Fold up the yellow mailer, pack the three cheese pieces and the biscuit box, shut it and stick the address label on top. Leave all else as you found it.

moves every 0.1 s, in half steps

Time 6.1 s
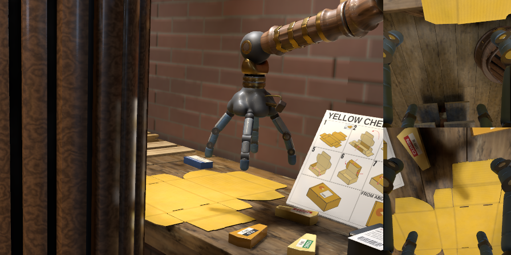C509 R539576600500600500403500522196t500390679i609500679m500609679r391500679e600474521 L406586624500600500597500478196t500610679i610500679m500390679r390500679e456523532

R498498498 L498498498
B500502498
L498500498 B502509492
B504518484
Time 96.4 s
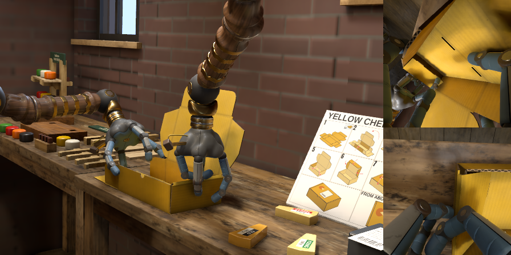C509 R506604599499600499510501600073t500505667i474500612m507597677r456500679e523469518 L464599655550562439462578549090t500562677i592500679m500453679r401506679e356549623

R508524488t500508495i501500504 Lt500514502i500501500r503492500
Rt500509493i501500505 Lt500523502i500501499r505490500
Ri501499507 Lt500528501r505490500
Rt500510490i502499508m500503501 Lt500528501i497502499r507491500
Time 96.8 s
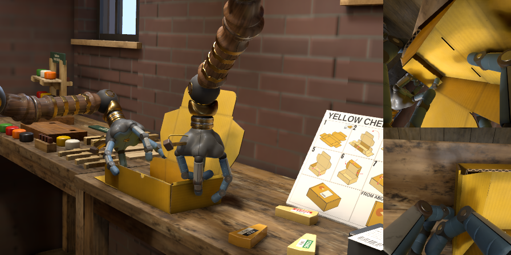C509 R506604599499600499510501600071t500508666i473500613m508598677r456500679e523469518 L464600655550562440461578548090t500562677i594500678m500453679r401497678e357548623

Rt500515484m500501502 Li496502499r508494501
Ri503498507m499499502 Lt500528500i494501500r510498502
Ri504498506m494496504
Ri505498505m491495505
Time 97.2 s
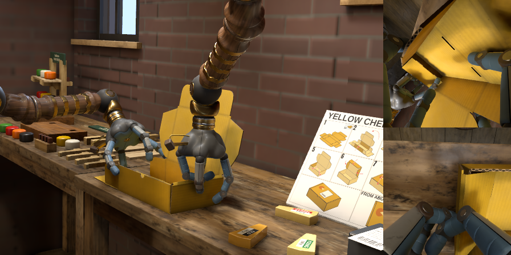C509 R507604598498600498510502599073t500514660i473500614m513606676r456500679e523469518 L464599655550563440460578548091t500563677i594502677m500453679r402496678e357549623

Ri505498504m491495504
Ri505499504m491493505
hold
hold
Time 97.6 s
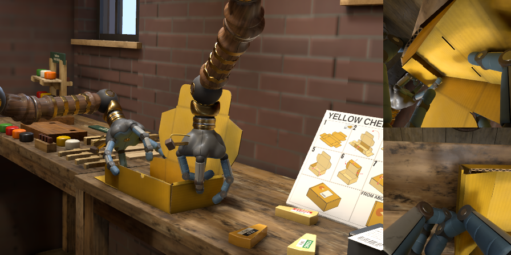C509 R507604598497600496510504599079t500514660i475500610m513612676r456500679e523470519 L464599655550562440461578548091t500563677i594502677m500453679r402496678e357549623

hold
R496510498
R492502500
R490494502i498501503m492497501
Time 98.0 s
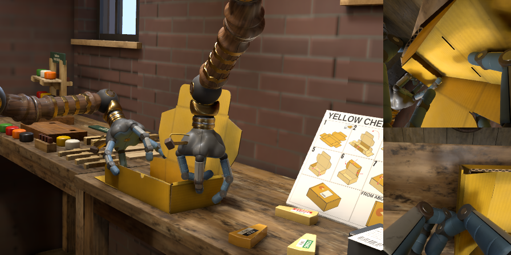C509 R507604597498600495510505599079t500514660i476499611m512613676r456500679e523469520 L464599655550563440460578548091t500563677i594502677m500453679r402496678e356549622

R488488502i497502501m490498500
R492490502i496502499
Ri496502500m491495502
R498500502i498501501m491494503
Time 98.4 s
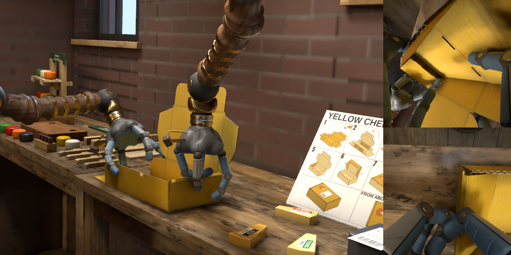C509 R506602597499600494510506599081t500515659i472501612m510615674r456500679e523468520 L464599655550562440461578548091t500563677i594503677m500453679r402496678e356549623

R500500500i500500503m491493503
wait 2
Lt500515502i499496502r497500500
Lt500521502i495494503r496500500
Lt500524501i495492503
Ri504498500 Lt500528500i495493503r497500500
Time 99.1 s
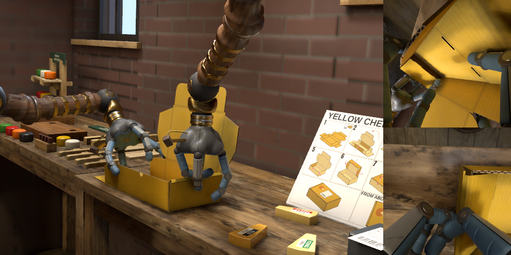C509 R506602597499600494510506599081t500515659i472501613m510615674r456500679e523468520 L464599655550562440461578549090t500562677i594498679m500453679r399496678e356549623

Ri505497503 Li496495502r500500501
Ri505497503 Li497500501r502500500
Ri505497504
Ri504498504
Ri503500506
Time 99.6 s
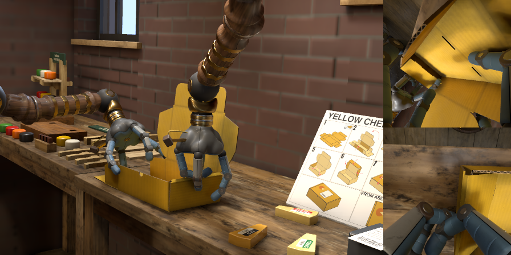C509 R506602597499600494509507599081t500515659i476499612m510615674r456500679e523468520 L464599655550562440461578549092t500564677i594496680m500453679r400497678e356549623

hold
hold
R498502500506506506500
R498504500517508513500
R498506500521506515500
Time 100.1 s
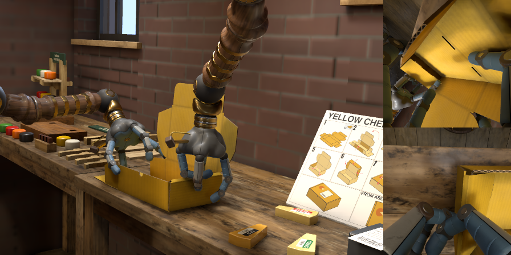C509 R506603597492600502511499599079t500515659i476499612m506614675r456500679e524470514 L464599655550562440461578549092t500564677i594496680m500453679r400497678e356549622

R496506502519504515500i498501501e498522448 Lt500517503i501507498r500499500
R496506504515504513500m496496502 Lt500519503i504510497r500498501
R494504506512504510500m496497501 Lt500520502i505510496
R494502508 Lt500525501i504507497
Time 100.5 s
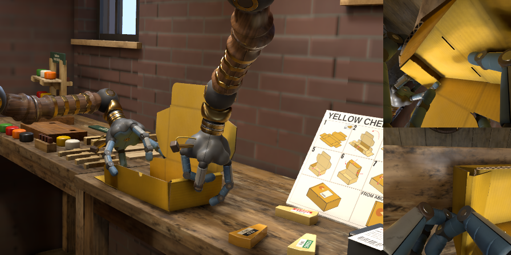C509 R505604597483598513514489598076t500516657i474500612m503612676r456500679e523474504 L464599655549563440460578549091t500563677i598506677m500453679r399496679e356548623

R492500508t500506494m496497500 Lt500528500i499499500r501500500
Rm496497500 Li497494502
Lt500528500r501501499
Lt500528500i495493503
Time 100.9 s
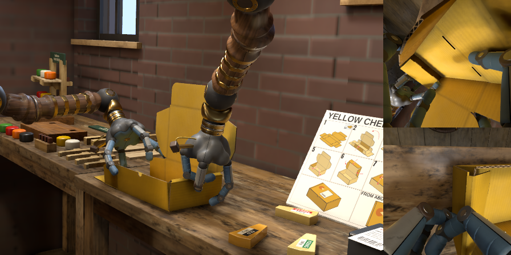C509 R505604598483598513514489598076t500516657i474500612m502611675r456500679e523475503 L464599655549563440460578549092t500564677i598502678m500453679r400497678e356548623

Li493492503r500500498
Lt500528500i493491503r500499499
hold
hold
